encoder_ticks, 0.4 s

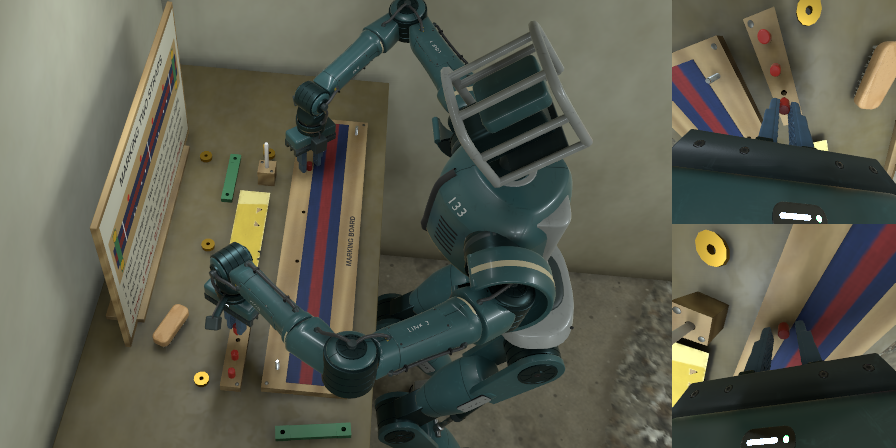R joints 105 69 -117 117 -90 76 -78, 391 -313 838, 0 0 -100, -82 -57 0, 30. L joints 97 32 -102 84 97 -82 106, 526 163 876, 0 0 -100, 83 -56 0, 13. Torso joints 316. Base. Camera 398 1006 2262, -4 -62 -78, -100 0 5
3246,2830,719,3375,1018,2918,1156,30,3154,2417,885,3001,3152,1111,3253,13,316,0,0,2048

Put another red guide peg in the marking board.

3268,2837,737,3381,1040,2949,1153,30,3154,2417,884,3001,3152,1111,3253,0,316,0,0,2048
